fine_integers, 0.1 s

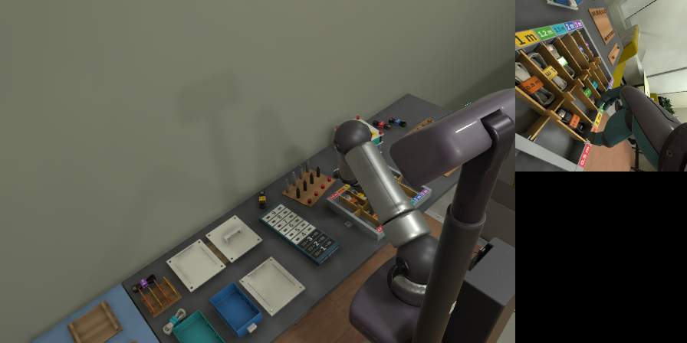R 427 -350 95, -38 -2 -92, 3 -100 0, 54, tips 15 11 125, 24 80 126, 6 79 126, -10 40 66, -21 39 60. Base. Camera -216 603 1298, 63 -41 -66, -63 -77 -12
42702,-34995,9472,30695,525,-6147,5399,1486,1082,12481,2351,8043,12566,589,7918,12564,-994,4026,6617,-2110,3876,6003,0,0,0

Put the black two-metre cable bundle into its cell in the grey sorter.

43739,-36242,10136,30759,684,-5642,4107,1486,1977,12478,2352,7512,12566,589,7383,12545,-1001,4027,6634,-2077,3880,6005,2,-10,1
